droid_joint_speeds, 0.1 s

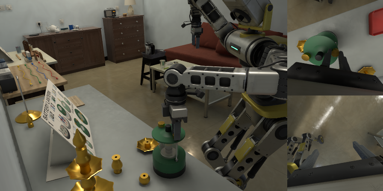R joints 143 11 93 110 42 64 72, 159 -553 276, 0 0 -100, 0 -100 0, 110. L joints 103 69 -103 97 -85 89 -149, 437 376 180, 0 0 -100, -6 100 0, 23. Torso joints 356. Base. Camera 536 1021 614, 0 -91 -41, -100 2 -6

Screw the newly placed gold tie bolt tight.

[0.00, 0.00, 0.00, 0.00, 0.00, 0.00, 0.00, 0.00, 0.00, 0.00, 0.00, 0.01, 0.00, 0.00, -0.01, 0.68, 0.000, 0.000, 0.000, 0.00]
